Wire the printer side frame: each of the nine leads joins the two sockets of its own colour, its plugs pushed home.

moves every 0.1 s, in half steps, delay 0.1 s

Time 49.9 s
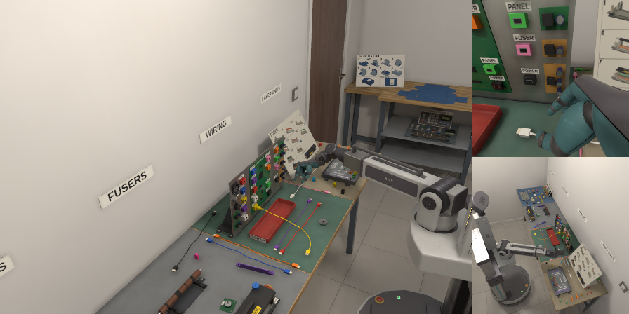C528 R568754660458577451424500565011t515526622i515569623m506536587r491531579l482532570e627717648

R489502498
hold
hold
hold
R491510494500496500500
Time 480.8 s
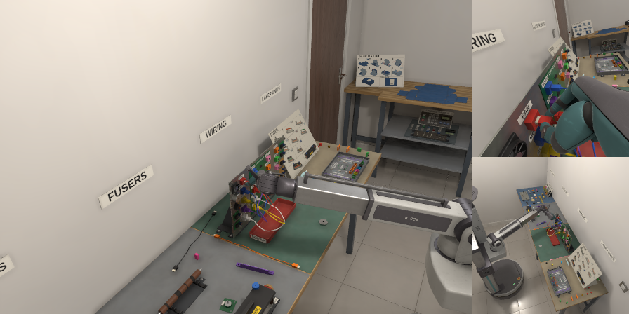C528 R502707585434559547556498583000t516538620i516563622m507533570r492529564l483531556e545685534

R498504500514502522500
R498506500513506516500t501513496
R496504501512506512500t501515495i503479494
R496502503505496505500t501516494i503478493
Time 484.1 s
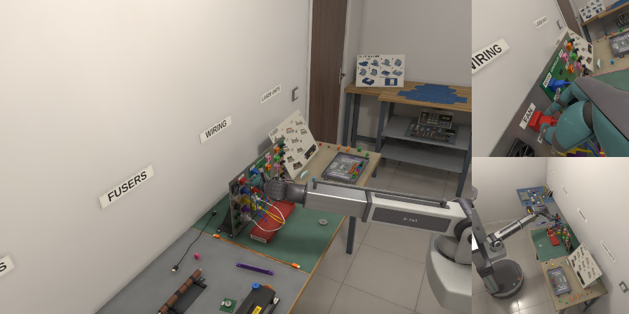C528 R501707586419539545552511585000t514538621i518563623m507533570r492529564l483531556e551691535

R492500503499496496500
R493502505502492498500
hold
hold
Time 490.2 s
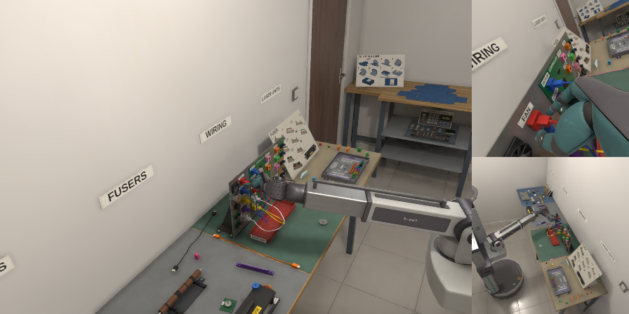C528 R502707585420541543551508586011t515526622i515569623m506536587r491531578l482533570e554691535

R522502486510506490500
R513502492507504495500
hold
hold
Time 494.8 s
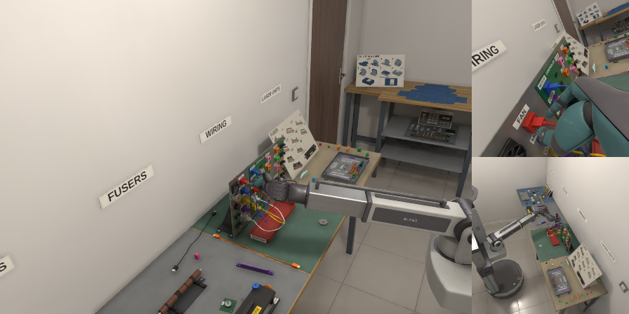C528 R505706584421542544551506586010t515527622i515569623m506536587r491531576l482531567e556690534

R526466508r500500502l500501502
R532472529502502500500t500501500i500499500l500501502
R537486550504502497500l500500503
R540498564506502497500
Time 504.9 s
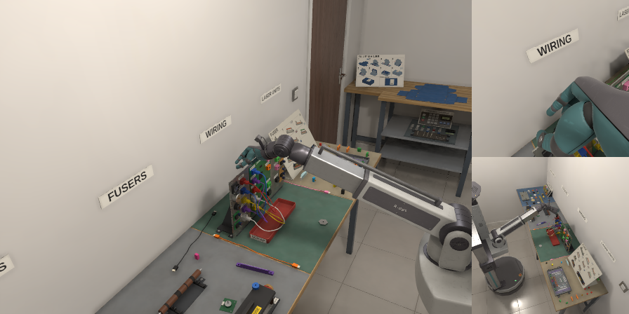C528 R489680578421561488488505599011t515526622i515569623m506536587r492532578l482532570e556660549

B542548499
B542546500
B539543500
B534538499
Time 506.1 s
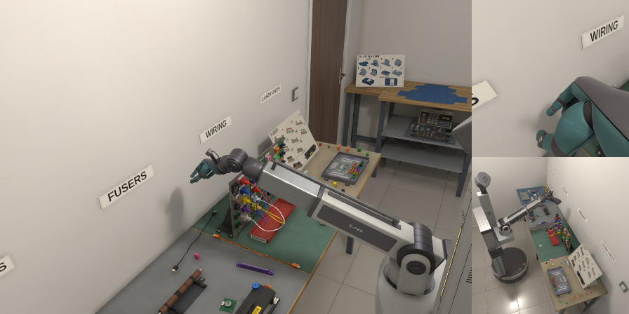C528 R447682556422561487487504599011t515526622i515569623m506536587r492532578l482532570e513663527

R483572485503480495500
R483584485505478493500
R481590483505476493500
R478592482505476493500
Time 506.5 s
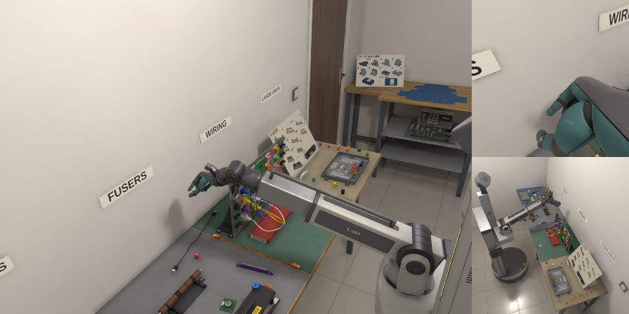C528 R443698552427565478473502596011t515526622i515569623m506536587r492532578l482532570e512677529

R478592482505476493500
R480592481505476493500
R480594481503474493500
R478592480503474493500
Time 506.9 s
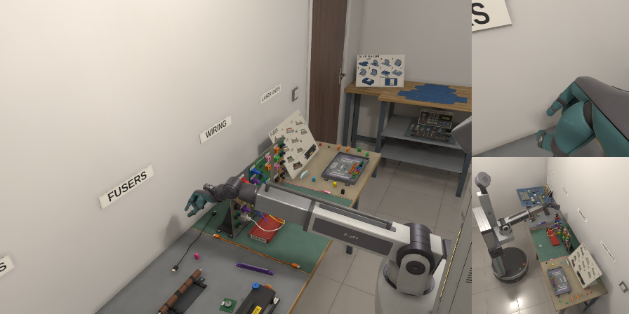C528 R439719547435569468456500590011t515526622i515568623m506536587r492532578l482532570e508693531

R478592480505476493500
R480592479505476493500
R480590481505476493500
R481580485505478493500
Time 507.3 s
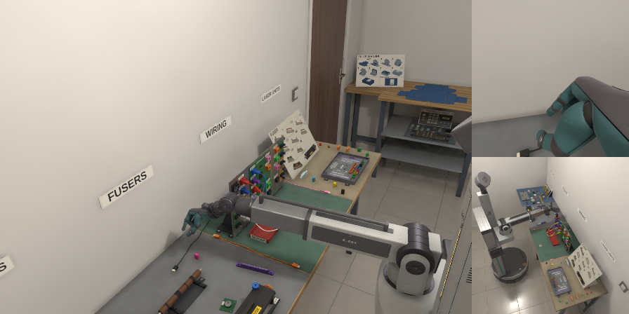C528 R435737542444573460442500581011t515526622i515569623m506536587r492532578l482532570e504704533

R485568486503482495500
R490548490502488498500
R493530493502492498500
R496516499
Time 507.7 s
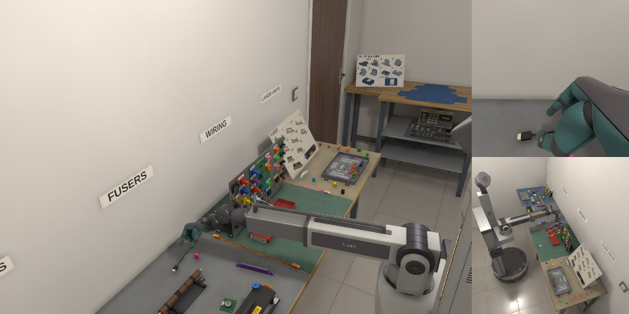C528 R432752539453576455431500572011t515526622i515569623m506536587r492532578l482532570e500716534

hold
hold
hold
hold
R493508495500490500500
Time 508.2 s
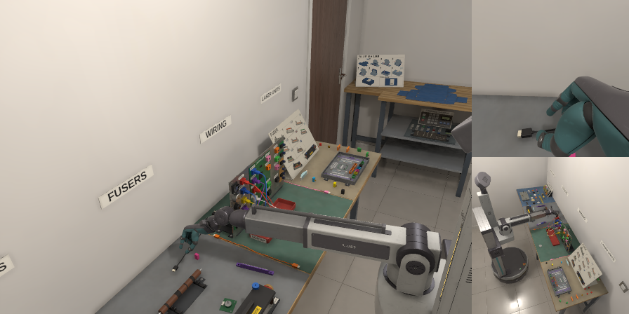C528 R431754539454577455430500571011t515526622i515569623m506536587r492532578l482532570e499717535

R484516489500478500500
R477524488500470500500
R473526487500468500500
R473526485498466500500
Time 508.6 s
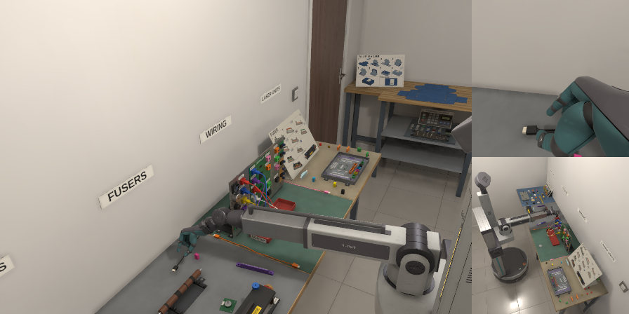C528 R428758536462577448419500559011t515526622i515569623m506536587r492532578l482532570e493721540

R475528484498466500500
R477532486500470500500
R482536489500476500500
R491536496
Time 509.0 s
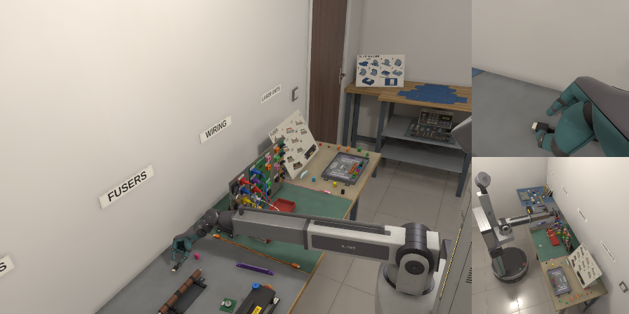C528 R423764532475577441407500538011t515526622i515569623m506536587r492532578l482532570e485727545

R498532500500496498500
R500522500
R500514502500500500500
hold
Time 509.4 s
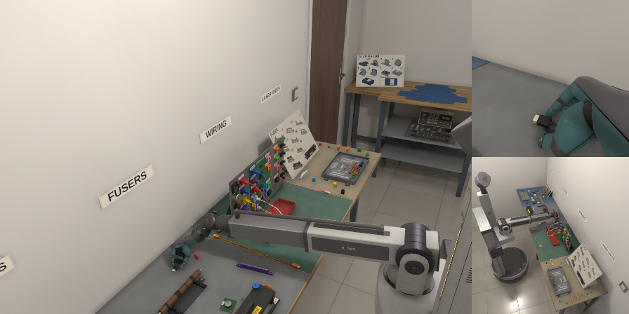C528 R422770531478577439406500534011t515526622i515569623m506536587r492532578l482532570e483731546

hold
Rt498500500
Rt497500500
R498506498
R495506497500504500500
R493506495500506500500t497501500i499499500
Rt498504500i500496499
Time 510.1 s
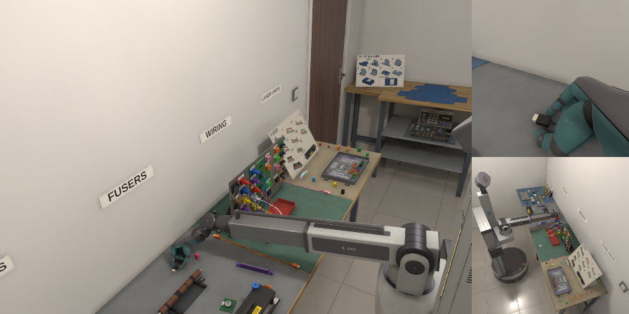C528 R422770532477576440407500536012t516526622i515569623m506536587r492532578l482532570e484732545

R495508497t499504500
Ri500496499
Rt499504500i500501500
Rt498504500i499503501
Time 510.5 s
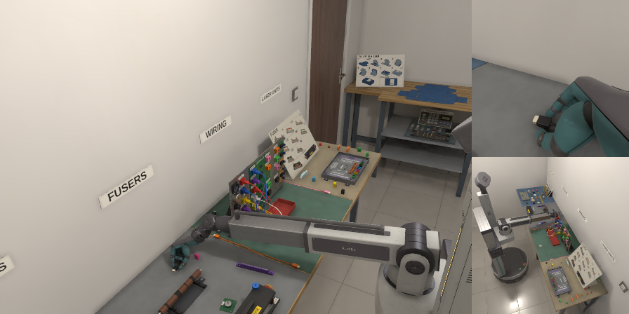C528 R422770531477576440407501537007t517528622i516564622m506536587r492532578l482532570e483732545

hold
Rt498504500i500501500
Rt498504500i500498500
Rt498505500
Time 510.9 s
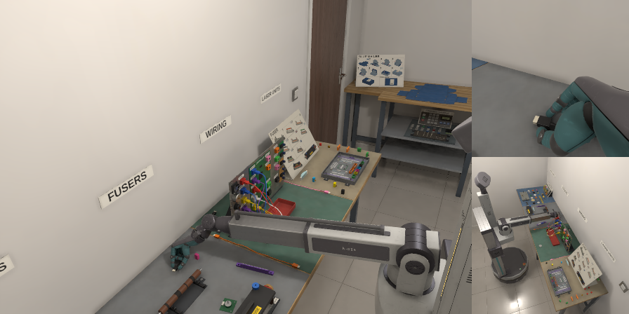C528 R422770531477576440407500537006t517530622i515565623m506536587r492532578l482532570e483732545

Ri500499500
Rt498506500i501498500
Rt498506499i501496499
Rt498507499i501495499
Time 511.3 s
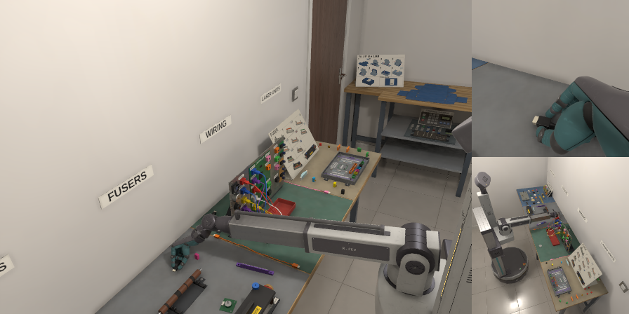C528 R422770531477576440407501537004t517531623i516564622m506536587r492532578l482532570e483732545

hold
Rt498505498i500498500m500500499
Rt498510495i501491498m500498496r500499496l501499497
Rt499515493i502485496l501499496
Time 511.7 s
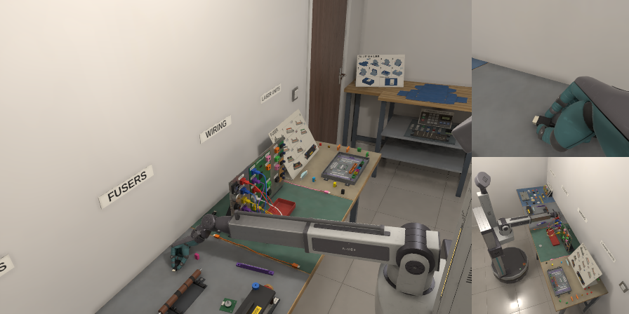C528 R422770531477576440407501537000t518534623i516562622m506536587r492532578l482532570e483732545

Rm500498496r500499496l502499496
Rt499517494i503485495m501498496r500499496l502500496
R498502500500502500500m501498496r500499496l502500496
R498488500m500499496r500499496l501499496
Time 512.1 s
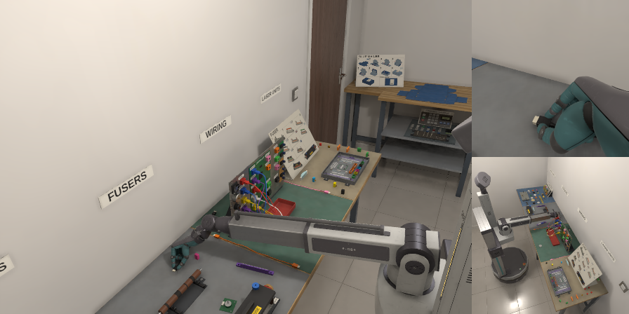C528 R422771531477576440407500537000t518535621i516560622m506534582r492531574l483531565e483732544

R498470500m500499496r500499496l500499496
R500448500t500510497i500489497m500499496r500499496l500499496
R500432502t500506499i499493499m500499496r500499496
R501418504500502500500t501506498m500500497r500499496l500501499
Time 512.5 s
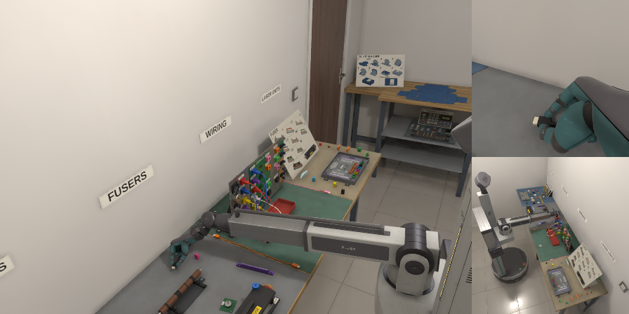C528 R421763531476576440407500537000t516535622i517561622m507532576r492529569l483530559e484723544

R501406504m500500498r500500496
R501402504500504500500t502507498m500501498
R501400506t502509497
R501400506500504500500t501511496i501492498m500501498r500500497l501500500
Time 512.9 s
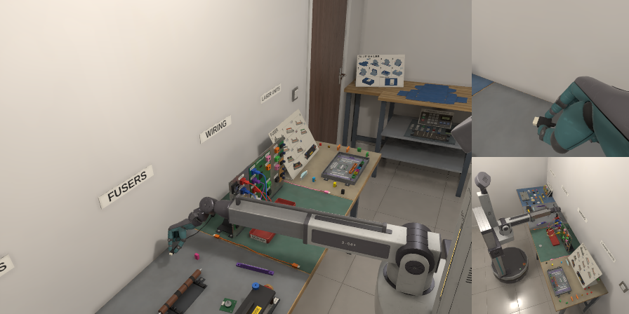C528 R422742532475577441408500540000t516534622i516560622m507532573r492529566l483531558e484705544

R502402510500504500500t501513496i501490498m500500498
R504406513498504500500t501510497i501492498l501500499
R505408517498506502500t501511496i502489497
R507408519500508502500t501510497i501491498m500500499
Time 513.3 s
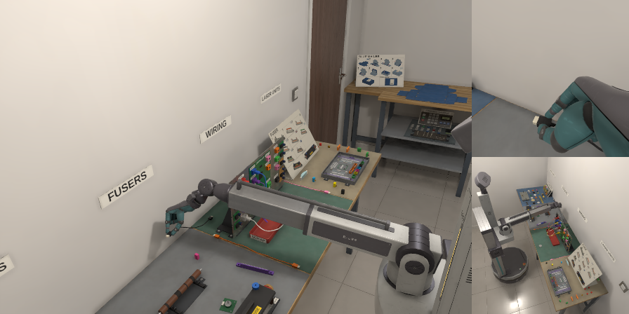C528 R422724533473577442409500542000t517534622i516561622m507533571r492529565l483531557e485691544

R508410523500508500500t501507498i501494499l500500501
R511416526500508500500m500500501r499501499l500500502
R512422532500508500500t501508497i501493498
R515426536498508500500
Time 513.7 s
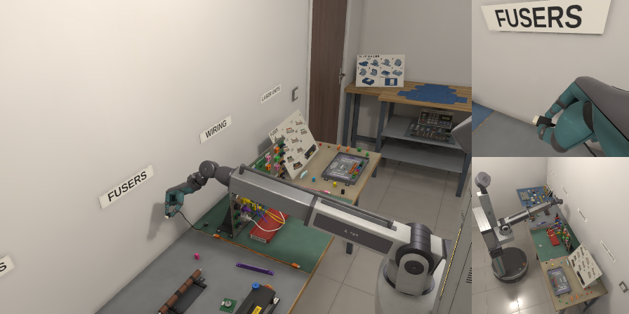C528 R424702539469577444412500548000t517534622i516561622m507533571r492529565l483531557e488670547

R517430540498510500500t500507498m500500501l501500502
R520438543500510500500r500500499
R520446545500510500500
R521452547500510500500
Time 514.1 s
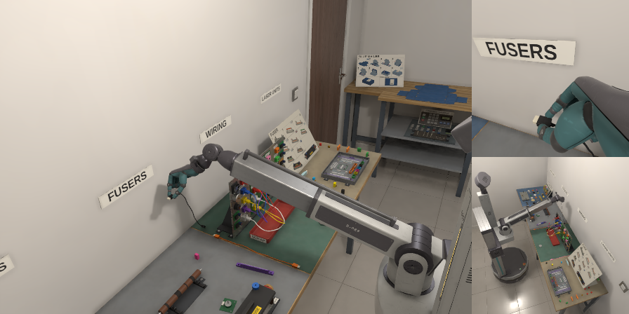C528 R428688548465576446416500554000t517534622i516561622m507533572r492529565l483531558e493658553

R519458549500512500500
R519460547500512500500
R519466547500514500500
R516464544500518500500
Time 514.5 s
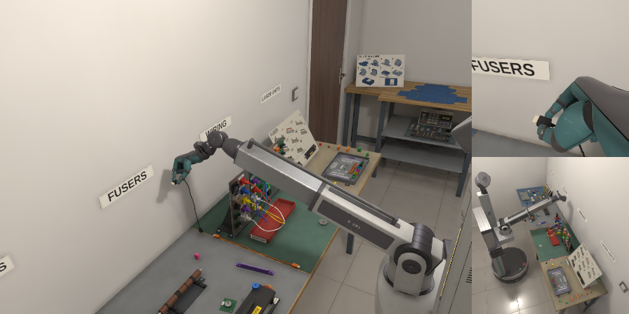C528 R432679558460576449421500562000t517534622i516561622m507533572r492529565l483531558e497651558

R514458534500520500500
R511450516500524500500
R508446499500528500500
R513448483500532500500t501509497i501492499
